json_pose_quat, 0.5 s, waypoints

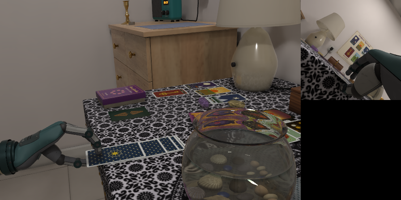R 500 -280 10, 67 -46 -59, 49 -33 81, 23, tips 15 28 124, 21 65 126, 4 65 125. Base. Camera 224 -718 290, 69 65 -32, 67 -74 -6
{"arm": {"position": [0.500, -0.280, 0.010], "rotation": [0.403, 0.786, 0.417, 0.213], "gripper": 0.023, "thumb": [0.015, 0.028, 0.124], "index": [0.021, 0.065, 0.126], "middle": [0.004, 0.065, 0.125]}, "base": [0.000, 0.000, 0.000]}

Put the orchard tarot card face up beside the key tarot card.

{"arm": {"position": [0.505, -0.283, 0.010], "rotation": [0.402, 0.787, 0.416, 0.212], "gripper": 0.009, "thumb": [0.015, 0.034, 0.124], "index": [0.021, 0.055, 0.125], "middle": [0.004, 0.058, 0.125]}}
